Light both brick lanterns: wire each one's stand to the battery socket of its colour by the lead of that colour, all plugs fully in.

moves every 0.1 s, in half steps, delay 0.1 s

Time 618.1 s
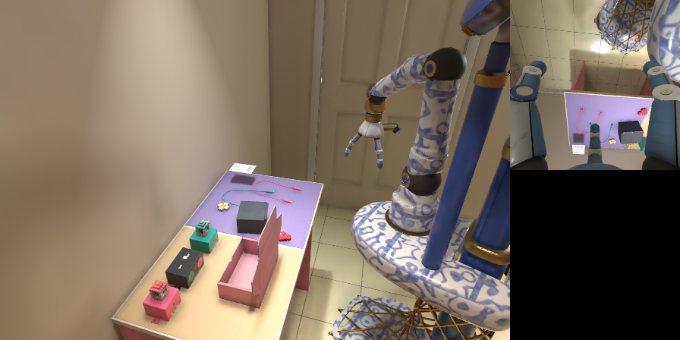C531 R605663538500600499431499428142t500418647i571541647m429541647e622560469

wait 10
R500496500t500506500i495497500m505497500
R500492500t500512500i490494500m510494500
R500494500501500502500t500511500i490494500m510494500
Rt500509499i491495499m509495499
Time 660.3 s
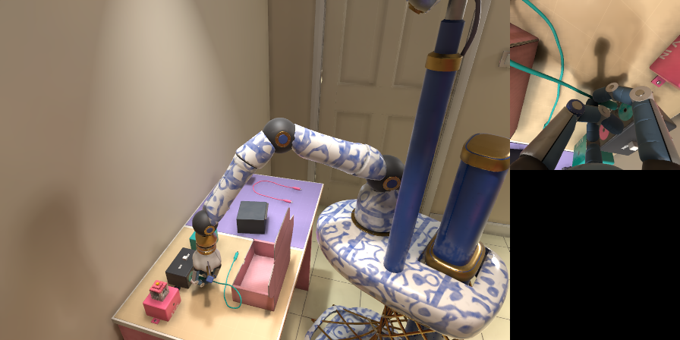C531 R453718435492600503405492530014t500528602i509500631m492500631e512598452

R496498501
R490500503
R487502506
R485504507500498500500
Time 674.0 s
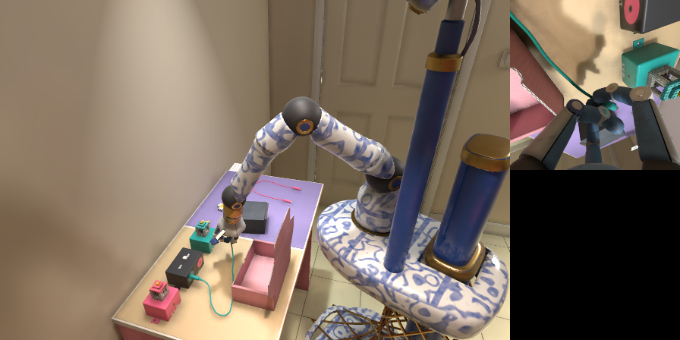C531 R470705468486595526455470584014t500529602i508501631m492500630e525580440

R509474529499452498500
R506474529499452498500
R506474529499452498500
R506474529499452498500
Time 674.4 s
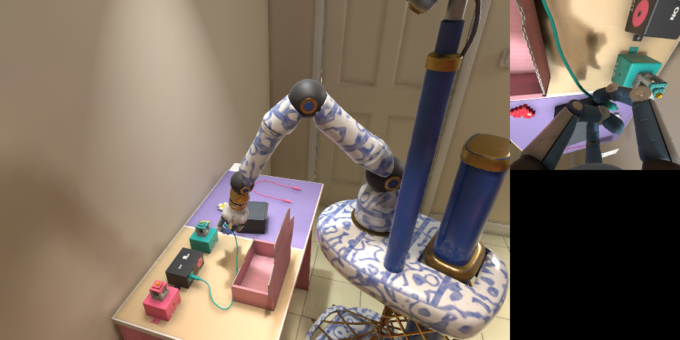C531 R471699474478596519428471563014t500529602i508501631m492500630e530572452

R506474529500454500500
R505478525500460500500
R505482519499466498500
R503488513499476498500
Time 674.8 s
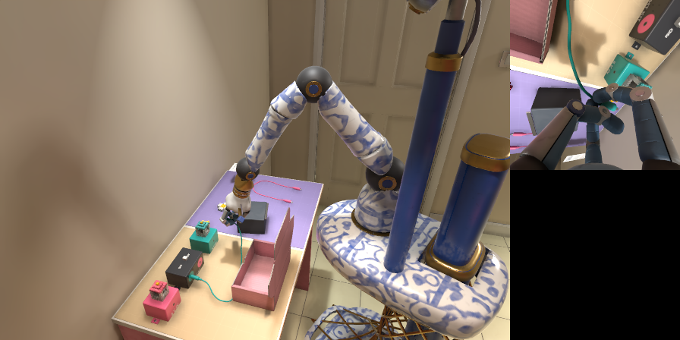C531 R472694479474596511411472536014t500529602i508501631m492500630e536568466

R502492509500486500500
R501496504500494500500
hold
hold
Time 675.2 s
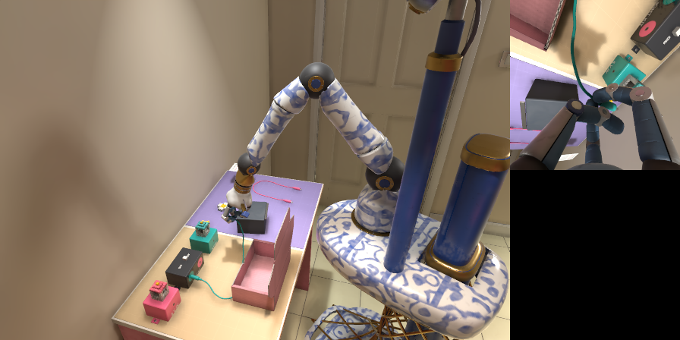C531 R473693481473596508408472527014t500529602i508501631m492500630e539567472

hold
R497508497500500497500
R498520494499500496500
R497534490498500494500
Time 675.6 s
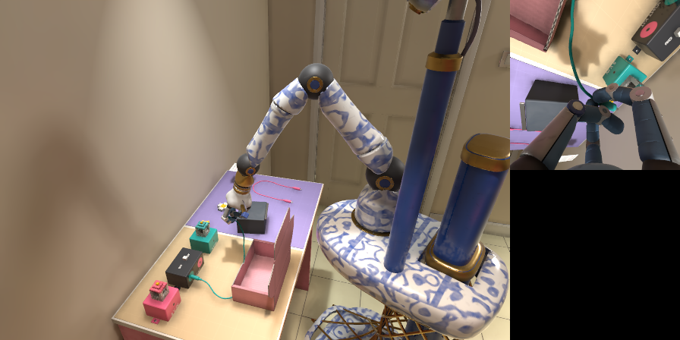C531 R473694480474596508408473527014t500529602i508501631m492500630e538568473

R497546487498498491500
R491558484497498490500
R490568482495498488500e455554515
R487566485497498490500e456556513
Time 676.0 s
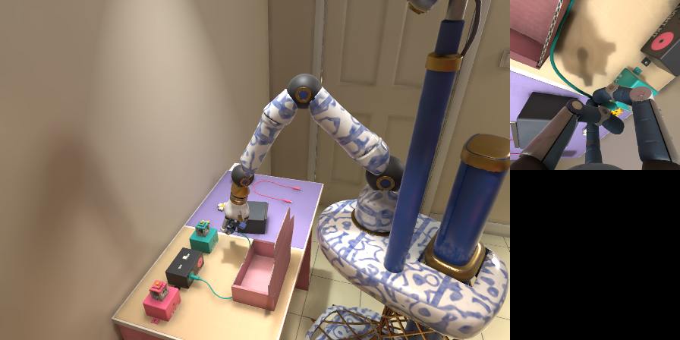C531 R471706477481598505406481527014t500529602i508501631m492500630e530575473

R485554492498498491500
R486540496
R487530500
R490518503500500500500
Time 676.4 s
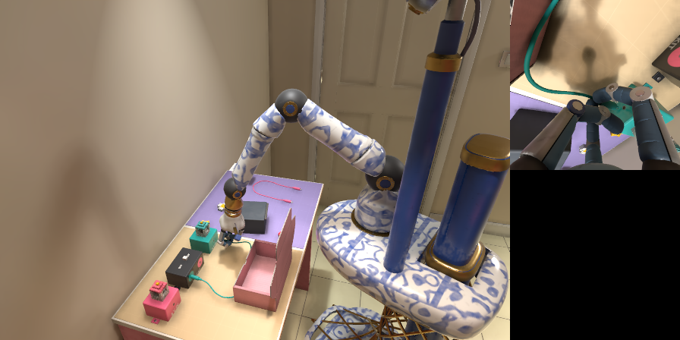C531 R469717475487599503404486526014t500529602i508501631m492500630e522585476

R493508504
hold
hold
R500500500
hold
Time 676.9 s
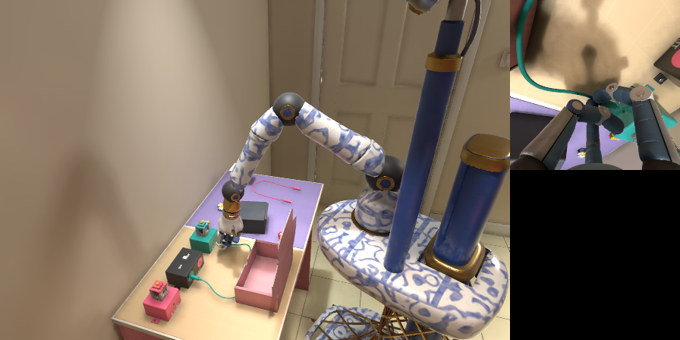C531 R467719476487599504404486526014t500529602i508501631m492500630e521588476

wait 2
R496498501501502502500
R488498502500504503500
R485498504500504503500
R487502506501504502500
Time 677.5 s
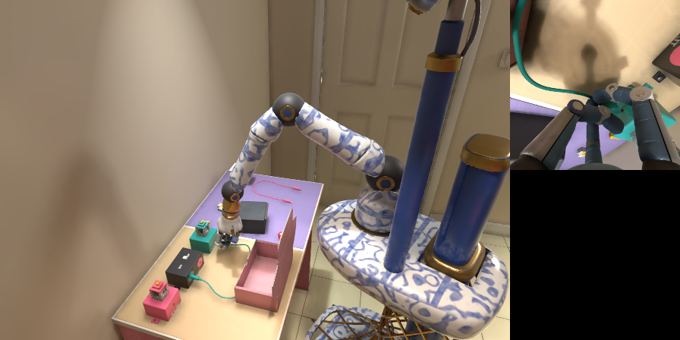C531 R466719476486599504405485527014t500529602i508501631m492500630e520589476

R488504507501502502500
R491506508
R494506508
R494504508
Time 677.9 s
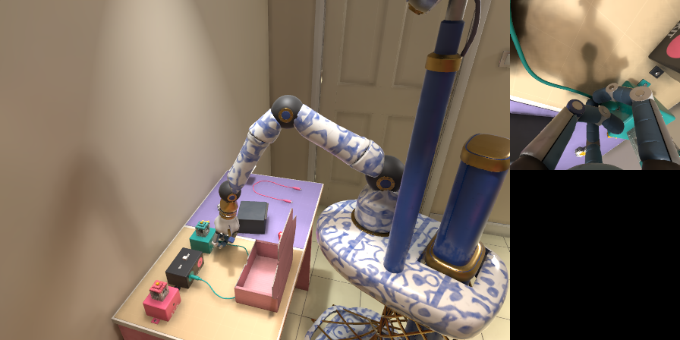C531 R463719478485599505406484529014t500529602i508501631m492500630e519590476

R491500505
R488498502
R488496502
R488496502
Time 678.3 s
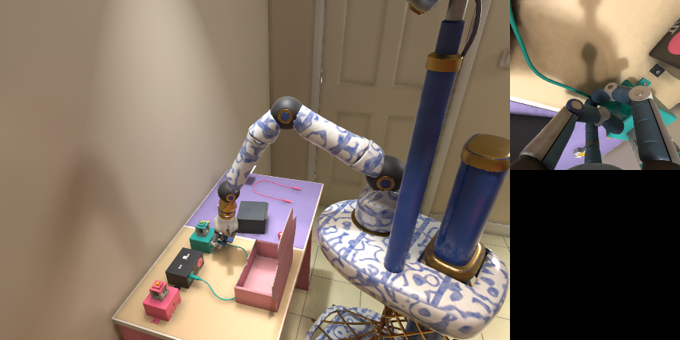C531 R462720478485599505406484529015t500529602i508498630m492498630e519591477

hold
hold
hold
R493498504501502504500
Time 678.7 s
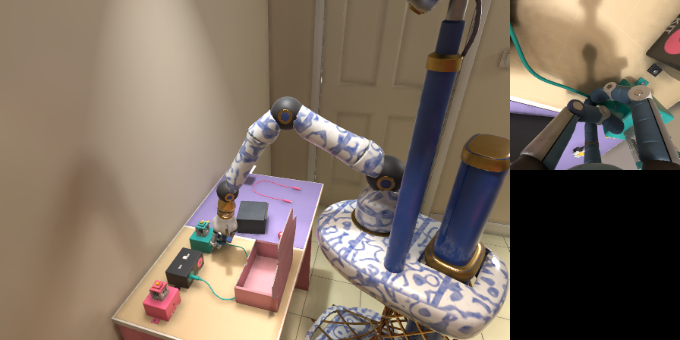C531 R461720478485599505406484529015t500529602i508497630m492497629e519592477

R493498504502502509500
R490500503503502513500
R488502505504504515500
R485500504507504518500
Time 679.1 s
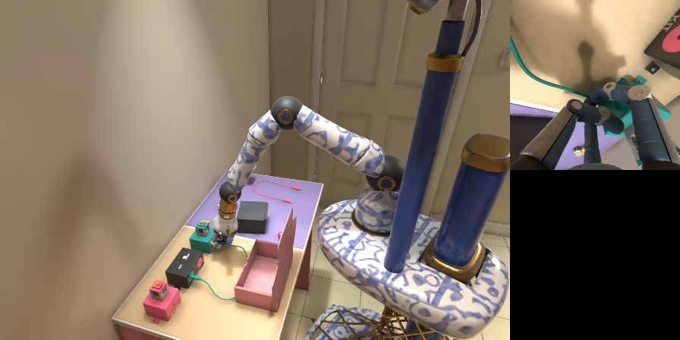C531 R461720479480598506407479530015t500529602i508496629m492496629e519590474

R483498504505502519500
R483498504505500519500
R482500507507500518500t500499499
R481500505507500520500t500499498m512506495
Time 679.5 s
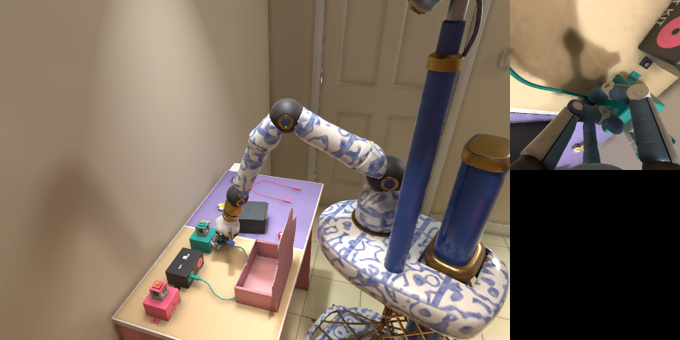C531 R460720479468594511411466530017t500529602i508494628m492494628e517589464

R483502504505500519500
R483500504504500515500i489507497
R483500504503500510500t500500501i488507497
R483500504504500507500
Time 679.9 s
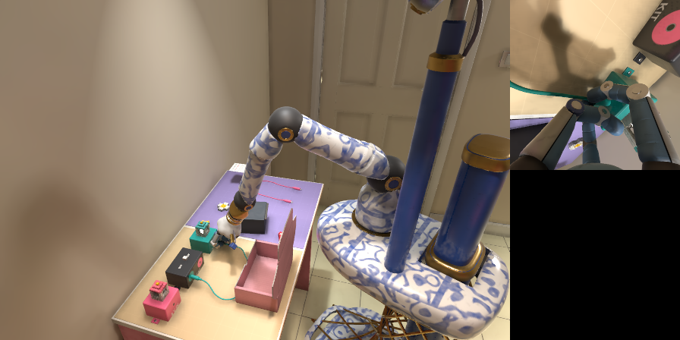C531 R458720480456589515416454529017t500528600i508493627m491492626e516591451

hold
hold
R491500502499500498500
R500500497497500497500
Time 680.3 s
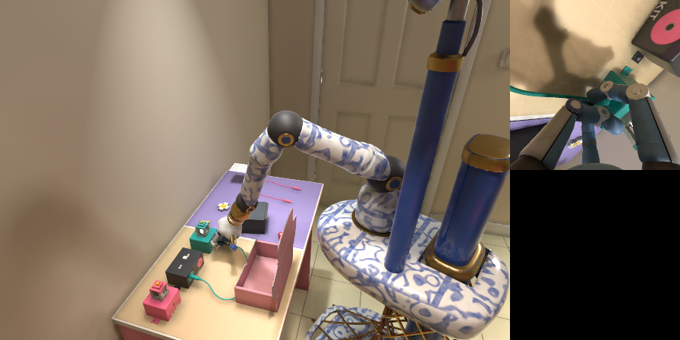C531 R458720480454587516417452528018t500528602i508493626m491492626e515592449

R509500495499500496500
R516500494498500494500
R515500493
R512500495499500496500
